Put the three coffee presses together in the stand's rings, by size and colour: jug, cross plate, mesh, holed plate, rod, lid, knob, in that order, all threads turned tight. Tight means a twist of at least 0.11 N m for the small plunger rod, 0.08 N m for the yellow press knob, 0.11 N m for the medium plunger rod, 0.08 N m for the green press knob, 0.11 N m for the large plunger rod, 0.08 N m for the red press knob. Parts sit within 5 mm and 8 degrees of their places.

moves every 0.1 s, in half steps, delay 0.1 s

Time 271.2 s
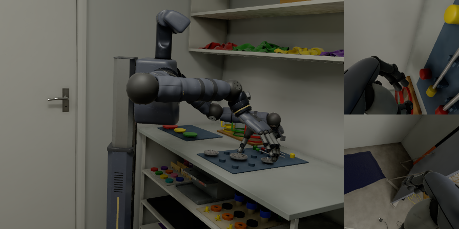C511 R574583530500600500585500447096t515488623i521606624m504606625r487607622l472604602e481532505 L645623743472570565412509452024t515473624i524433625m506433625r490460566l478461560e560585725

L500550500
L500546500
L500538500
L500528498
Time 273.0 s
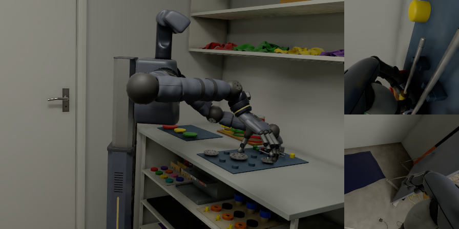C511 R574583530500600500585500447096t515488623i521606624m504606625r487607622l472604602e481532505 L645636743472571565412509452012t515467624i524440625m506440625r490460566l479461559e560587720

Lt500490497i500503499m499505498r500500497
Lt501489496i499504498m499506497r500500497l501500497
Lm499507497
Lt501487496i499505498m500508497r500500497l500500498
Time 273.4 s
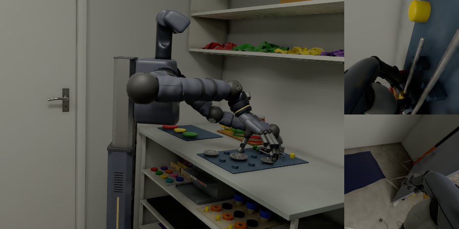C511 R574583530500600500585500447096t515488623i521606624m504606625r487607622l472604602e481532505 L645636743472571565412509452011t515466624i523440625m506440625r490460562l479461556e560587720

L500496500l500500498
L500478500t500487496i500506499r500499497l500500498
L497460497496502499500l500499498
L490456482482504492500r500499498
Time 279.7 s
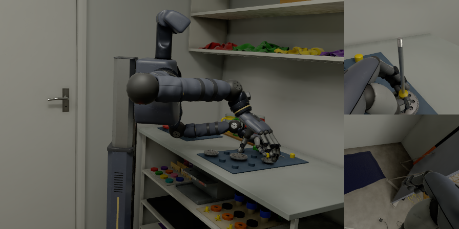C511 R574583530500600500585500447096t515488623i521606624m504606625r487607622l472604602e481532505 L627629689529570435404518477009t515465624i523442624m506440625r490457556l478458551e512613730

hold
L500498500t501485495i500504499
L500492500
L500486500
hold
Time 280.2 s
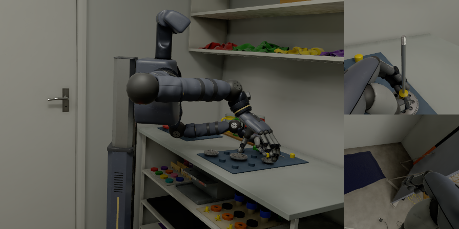C511 R574583530500600500585500447096t515488623i521606624m504606625r487607622l472604602e481532505 L627628689529570435404518477009t515465624i524441625m506441625r490457556l478458551e512613730

hold
hold
L502502500
L503504497
L503508497
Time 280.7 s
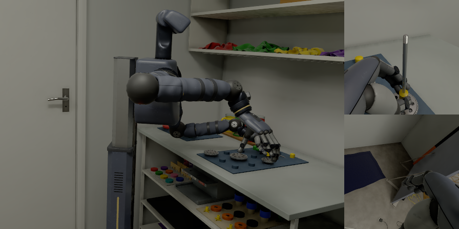C511 R574583530500600500585500447096t515488623i521606624m504606625r487607622l472604602e481532505 L627627689529570435404518477009t515465624i524441625m506441625r490457556l478458551e513613730

L502510500
L500510500
L498510500
L500514500
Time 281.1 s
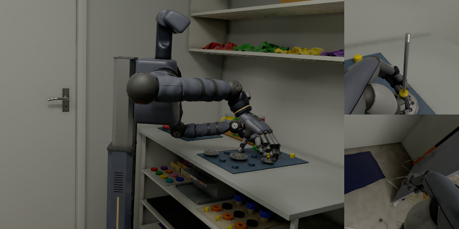C511 R574583530500600500585500447096t515488623i521606624m504606625r487607622l472604602e481532505 L628629688529570435404518477009t516465624i524441625m506441625r490457556l478458551e513613730

L500512500
L500508500
hold
L500500500i498506498m499511495
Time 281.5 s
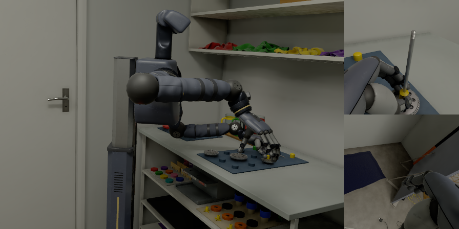C511 R574583530500600500585500447096t515488623i521606624m504606625r487607622l472604602e481532505 L628631688529570435404518477009t516465624i524441625m506441625r490457556l478458551e513613729

hold
hold
hold
hold
hold
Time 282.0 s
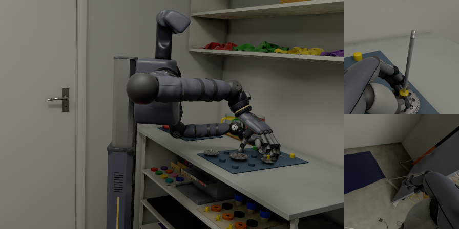C511 R574583530500600500585500447096t515488623i521606624m504606625r487607622l472604602e481532505 L628631688529570435404518477009t516465624i523440625m506441625r490457556l478458551e513613729

L502502500500524500500t498486496
L504502501500548502500e555452569
L508504506500558502500
L507504504500558500500
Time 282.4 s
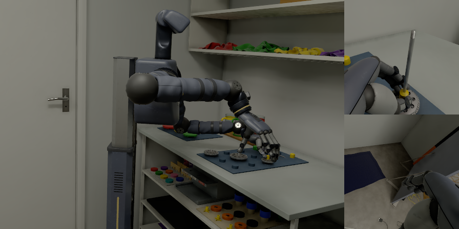C511 R574582530500600500585500447096t515488623i521606624m504606625r487607622l472604602e481532505 L628631688513571431402517499009t517465624i523440625m506442624r490457556l478458551e518608737

L507504503500558500500t496485495
L506504501500560500500
L506504501498560500500
L506504499498554500500
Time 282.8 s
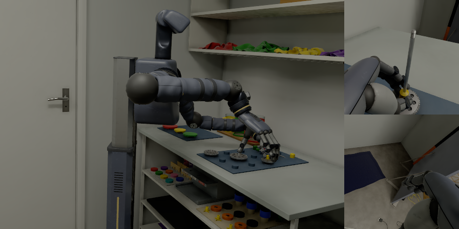C511 R574583530500600500585500447096t515488623i521606624m504606625r487607622l472604602e481532505 L628631688482571431411518541009t517465624i523440625m506442624r490457556l478458551e535600738

L504500499500534500500
L500496500
L498486499t495485494m500509496
L498476499
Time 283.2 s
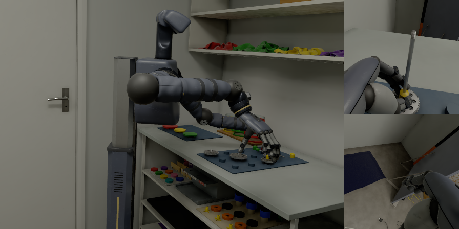C511 R574583530500600500585500447096t515488623i521606624m504606625r487607622l472604602e481532505 L628631689469570436421518558009t516465625i523441625m506442624r490457556l478458551e548594733

L500472500
L500476500
L502484500t500484495i500503499m499511495
hold
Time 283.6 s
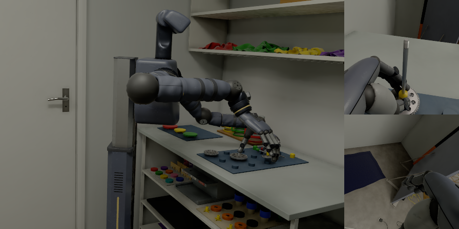C511 R574583530500600500585500447096t515488623i521606624m504606625r487607622l472604602e481532505 L628626688469570436421518558009t513466624i523442624m506441625r490457556l478458551e547593735

hold
hold
B500500503
B500500515
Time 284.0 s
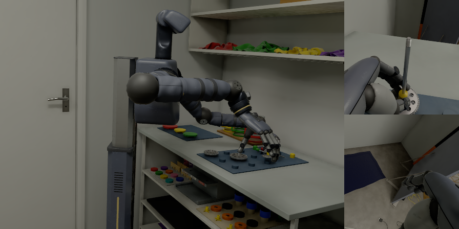C511 R574583530500600500585500447096t515488623i521606624m504606625r487607622l472604602e481532505 L628625688469570436421518558009t513465624i524442624m506441625r490457556l478458551e547593735

Lt502484495 B500500533
R501500504 L499500504 B500500550
R503498505 L499500506 B500500559
L499500506 B500500560
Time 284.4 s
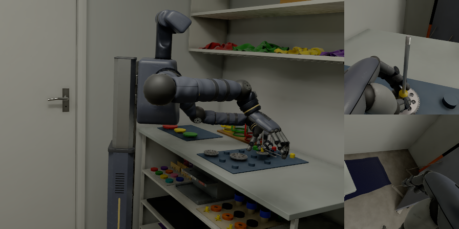C511 R586583541500600500590500457096t515488623i521606624m504606625r487607622l472604602e493532506 L622625705476570433415518549009t514465624i524442625m506441625r490457556l478458551e539593741

B500500554
B500500541
L499498496 B500500523
R497500497
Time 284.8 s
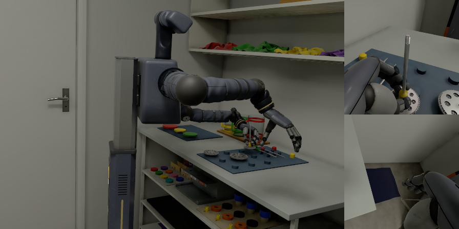C511 R600582559500600500596500471096t515488623i521606624m504606625r487607622l472604602e516532510 L612625726486570430408518536009t514465624i524442625m506441625r490457556l478458551e522593749

L501498494
L501498496
hold
R500500500
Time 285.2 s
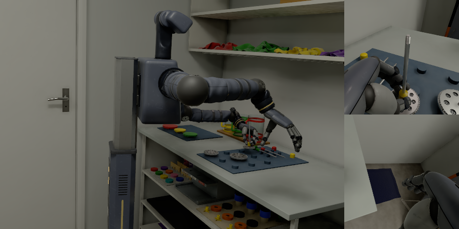C511 R600583558500600500596500471096t515488623i521606624m504606625r487607622l472604602e517532510 L611625726486570430408518536009t514465624i524442625m506441625r490457556l478458551e521593750

hold
hold
L490500519500490502500
L481502542503478503500
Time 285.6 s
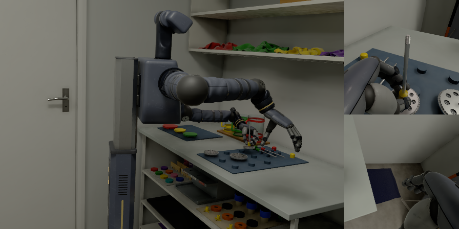C511 R600583558500600500596500471096t515488623i521606624m504606625r487607622l472604602e517532510 L611625726487570430408518535009t514465624i524442625m506441625r490457556l478458551e521593750

L470504563503466503500
L464504574503458505500
L462504581505454505500
L462504583505452505500
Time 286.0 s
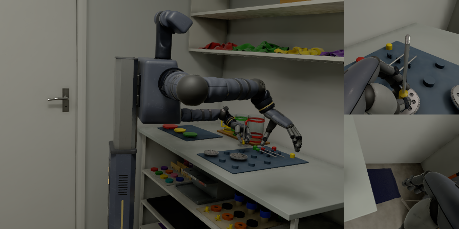C511 R600582558500600500596500471096t515488623i521606624m504606625r487607622l472604602e517532510 L605626740503572431401513509009t515465624i524442625m506441625r490457556l478458551e507596755

L460504583503452505500
L460504583504452507500
L462506581506454507500
L467506576505458505500
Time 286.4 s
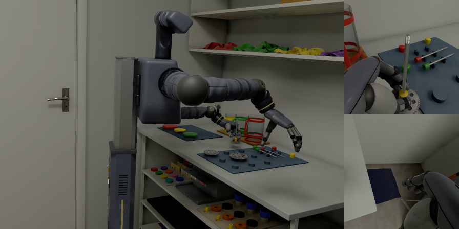C511 R600583558500600500596500471096t515488623i521606624m504606625r487607622l472604602e517532510 L597627759524575438404509474009t515465624i524442625m506441625r490457556l478458551e488595761

L475512557503468503500
L482520537503478503500
L492524516500488502500
L497526505
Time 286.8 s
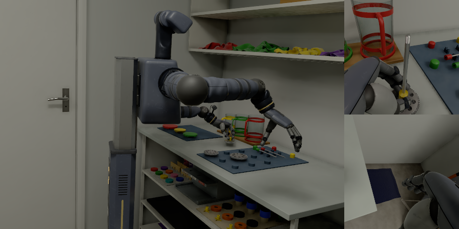C511 R600582558500600500596500471096t515488623i521606624m504606625r487607622l472604602e517532510 L592631770535577447412508454009t515465624i524442625m506441625r490457556l478458551e478593763

L500526500
L501524498
L500514500
hold
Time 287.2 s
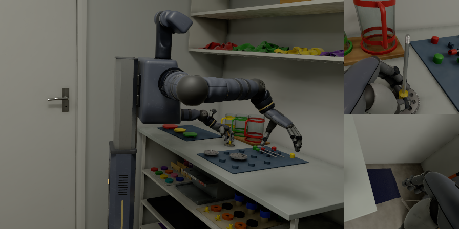C511 R600583558500600500596500471096t515488623i521606624m504606625r487607622l472604602e517532510 L592636770535577446412507453009t515465624i524442625m506441625r490457556l478458551e478595761

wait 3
Lt501488496m500509496
L500500500t500496499i500501500m500503499
L500498500t500501500i500499500m500499500
L500498498500496502500t500502500i500498500m500498500
L499498496502480508500t500503500i500497500m500497500e488506493
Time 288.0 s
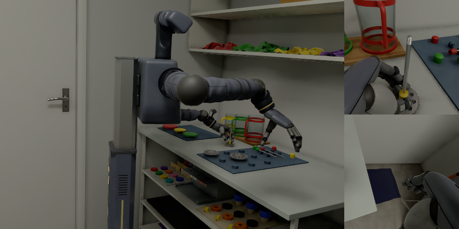C511 R600583558500600500596500471096t515488623i521606624m504606625r487607622l472604602e517532510 L592636770535577447412507453012t515467625i524441625m506439625r490457556l478458551e478595761

L497498497503460514500t500504500i500496500m500496500e484522477
L497496497504450516500t500508500i500492500m500491500r500502503l500502504
L499496496506444515500m500493500l500501503
L499498496508438515500m500496500r500502507l501502506
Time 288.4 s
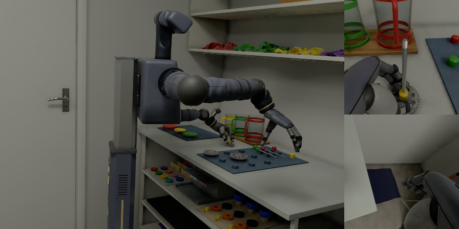C511 R600582558500600500596500471096t515488623i521606624m504606625r487607622l472604602e517532510 L592635770541582460429501429024t515472625i524434625m506433625r490458558l478460553e476599757

L499498496510432516500r500500504
L501498496509424519500r500500503l500500503
L503498495507416521500r500500502l500500502
L504498493504412524500r500500502
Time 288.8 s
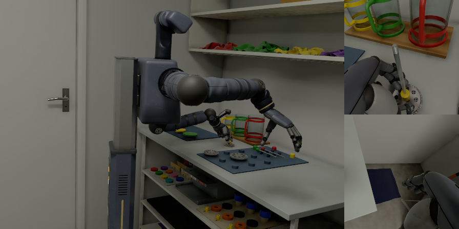C511 R600582558500600500596500471096t515488623i521606624m504606625r487607622l472604602e517532510 L592635770544589488475499403029t515475624i524431625m506431625r490459563l478460557e484611740

L506498492501418522500i500499500r500500502
L505498495501450514500r500500502l501500501
hold
L500500500499498502500r500501501
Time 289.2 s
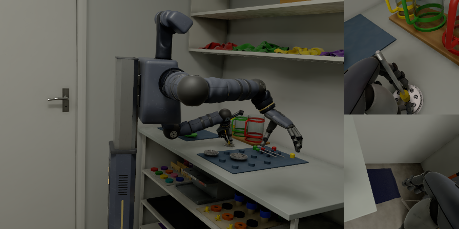C511 R601583558500600500596500471096t515488623i521606624m504606625r487607622l472604602e517532510 L592635770534594508522500403030t515475624i524431625m506431625r490459565l479461559e505614726

hold
Lt500495500i500503500m500504500
Lt500489500i500511500m500512500
hold
